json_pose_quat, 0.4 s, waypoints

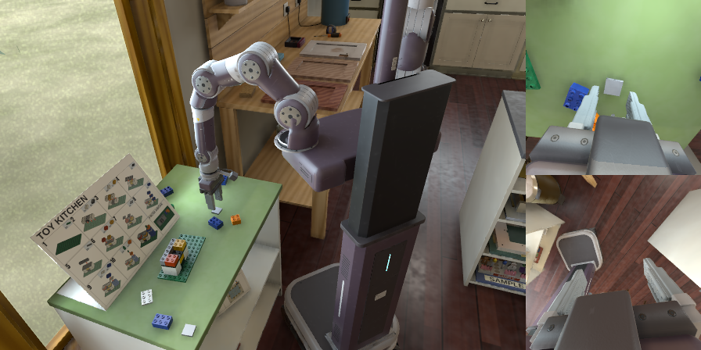R 262 -398 305, 0 0 -100, 0 -100 0, 94. L 286 411 48, 0 0 -100, 68 -73 0, 46. Base. Camera -754 634 945, 74 -30 -60, -41 -91 -5
{"right": {"position": [0.262, -0.398, 0.305], "rotation": [0.000, -1.000, 0.000, 0.001], "gripper": 0.094}, "left": {"position": [0.286, 0.411, 0.048], "rotation": [0.000, 0.931, 0.366, -0.002], "gripper": 0.046}, "base": [0.000, 0.000, 0.000]}

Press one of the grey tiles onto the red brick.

{"left": {"position": [0.287, 0.410, 0.028], "rotation": [0.000, 0.934, 0.358, -0.006]}}
